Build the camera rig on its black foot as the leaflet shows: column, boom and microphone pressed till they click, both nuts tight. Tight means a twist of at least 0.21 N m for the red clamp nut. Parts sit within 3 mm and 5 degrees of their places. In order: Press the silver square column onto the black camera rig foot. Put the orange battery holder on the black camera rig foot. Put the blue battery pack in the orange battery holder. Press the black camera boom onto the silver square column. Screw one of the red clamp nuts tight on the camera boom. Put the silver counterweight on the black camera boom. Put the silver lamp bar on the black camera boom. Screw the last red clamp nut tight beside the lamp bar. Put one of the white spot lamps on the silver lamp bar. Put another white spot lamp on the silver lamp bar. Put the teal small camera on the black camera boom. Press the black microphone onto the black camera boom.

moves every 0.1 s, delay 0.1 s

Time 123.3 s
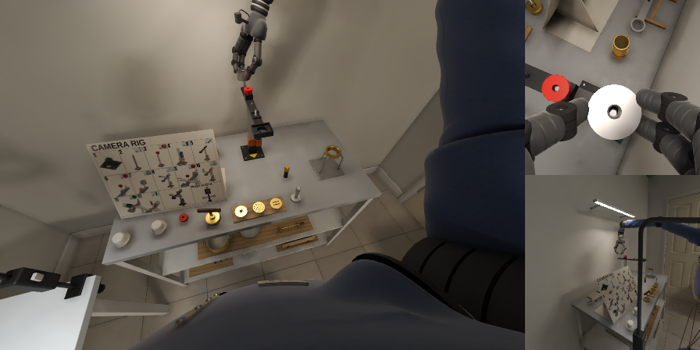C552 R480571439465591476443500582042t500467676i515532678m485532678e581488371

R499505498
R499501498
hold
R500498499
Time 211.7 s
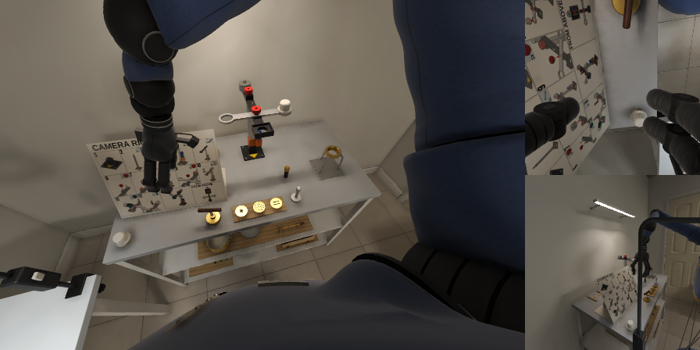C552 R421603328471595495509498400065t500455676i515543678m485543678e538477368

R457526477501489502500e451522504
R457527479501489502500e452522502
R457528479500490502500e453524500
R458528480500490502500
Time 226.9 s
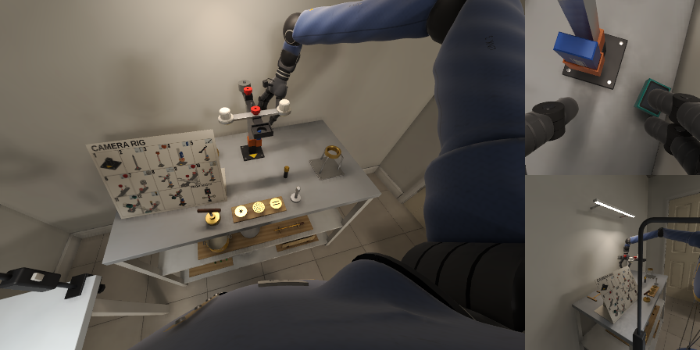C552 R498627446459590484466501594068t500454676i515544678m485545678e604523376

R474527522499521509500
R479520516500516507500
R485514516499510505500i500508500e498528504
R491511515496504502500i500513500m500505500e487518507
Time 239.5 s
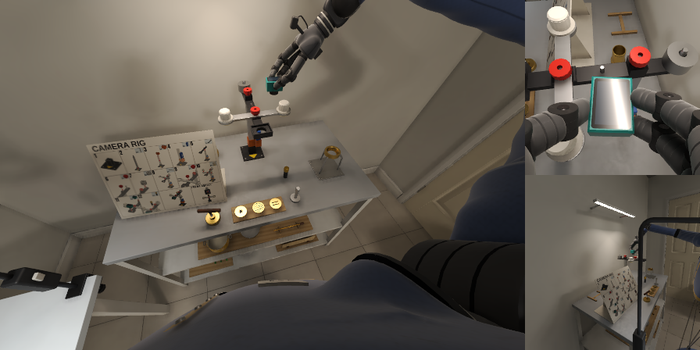C552 R510563408435576496493499600036t500469676i515527678m485527677e651520344

R477493452499492500500
R472502453499493500500
R468509456499493500500
R467513461499493500500
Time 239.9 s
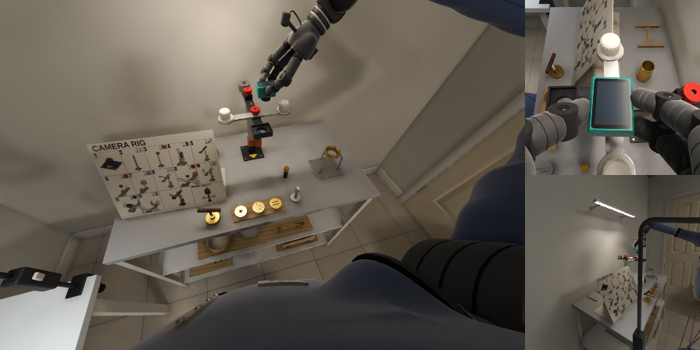C552 R499563386436576489482500598036t500469676i515527678m485527677e649519346

R474512471499495501500e492503508
R483508482
R488504487500498501500
R488505487e494517510
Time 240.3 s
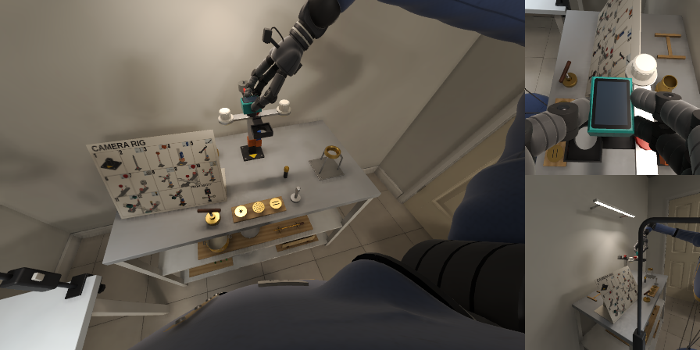C552 R491567377436576485478500597036t500469676i515527678m485527677e646520349

R486505488500498500500e491532517
R487506489e487540519
R488505489499498500500e488541518
R488504488e486543518
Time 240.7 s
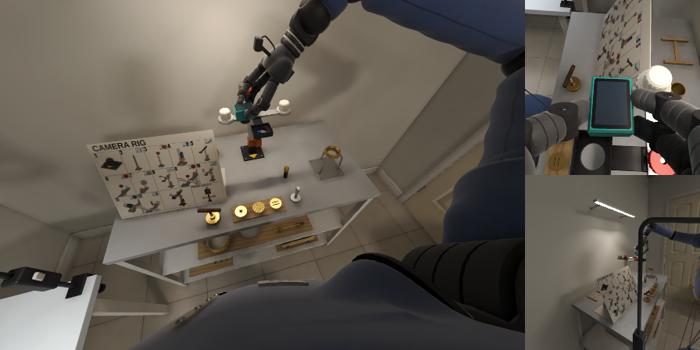C552 R485570372437576483475500597036t500469676i515527678m485527677e640534358

R491503491e490533513
Re497516505
hold
hold
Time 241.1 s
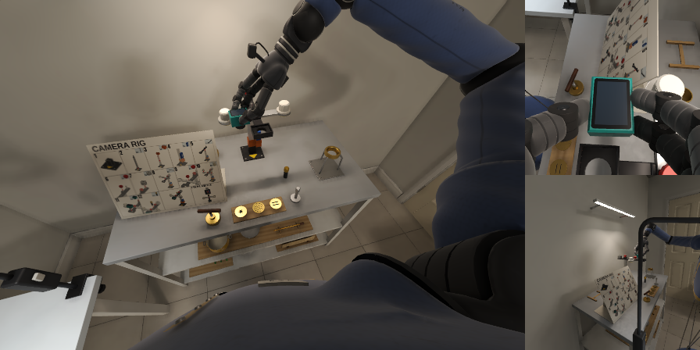C552 R483571370437576483474500597036t500469676i515527678m485527677e636543361

hold
hold
hold
R498499498
hold
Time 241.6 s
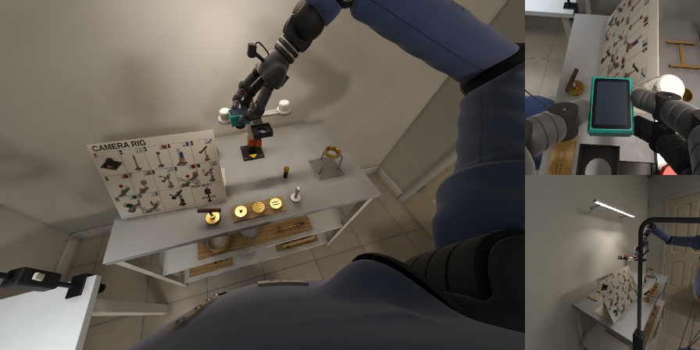C552 R483571370437576483474501597036t500469676i515527678m485527677e636542361

hold
R500499499
R507499500
R515500500
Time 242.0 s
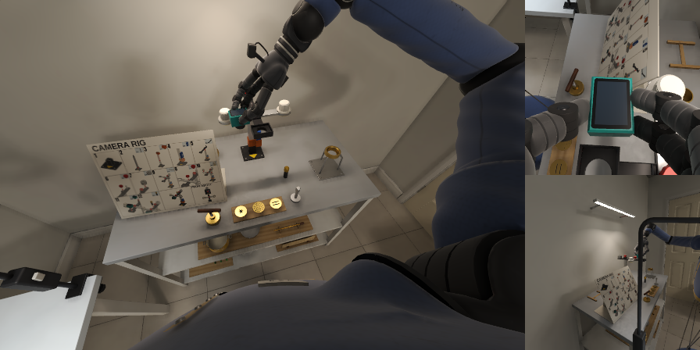C552 R486571370437576483474501597036t500469676i515527678m485527677e637543361

R524501501
R530503502
R530504502
R524505502500500500500
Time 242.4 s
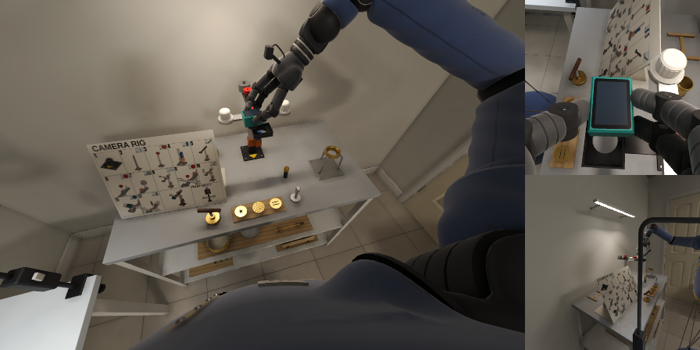C552 R498573372437576483474500597036t500469676i515527678m485527677e647545353

R513506501
R504506499
R499503499
R499500499
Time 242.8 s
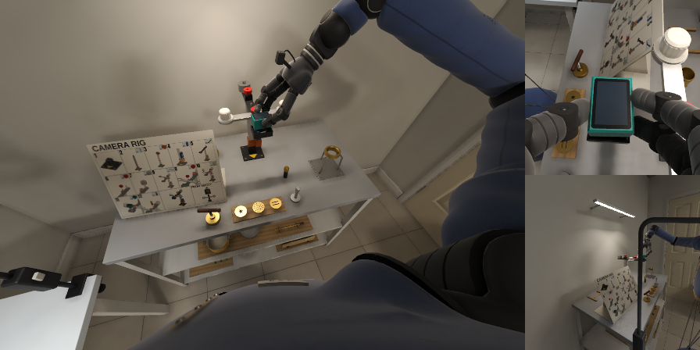C552 R500576372437576483474500597036t500469676i515527678m485527677e650546350

hold
hold
hold
hold
R499500499
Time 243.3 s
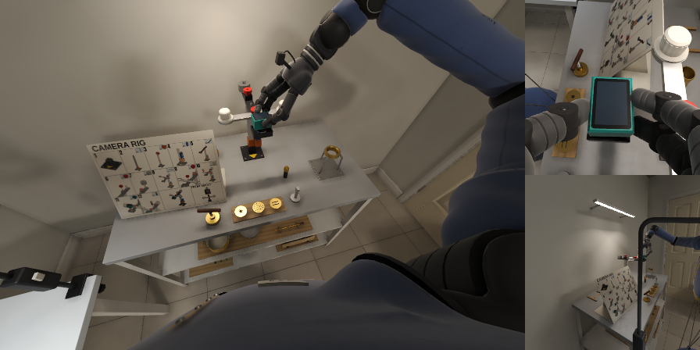C552 R500576372437576483474500597036t500469676i515527678m485527677e650546350

R499502498
R499504498
R499504499
R499504499
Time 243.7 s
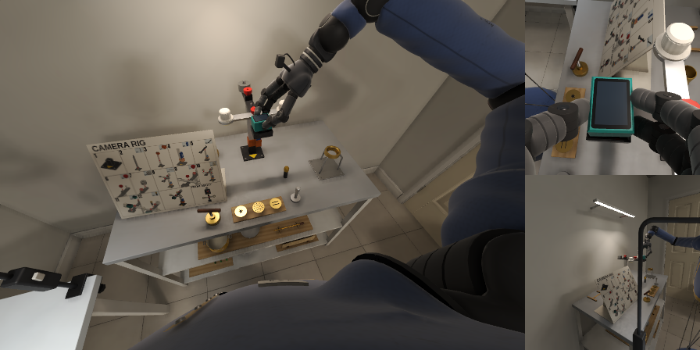C552 R500578372437576483474501597036t500469676i515527678m485527677e650547350

R499504498
R499504498
R499504499
R499506499
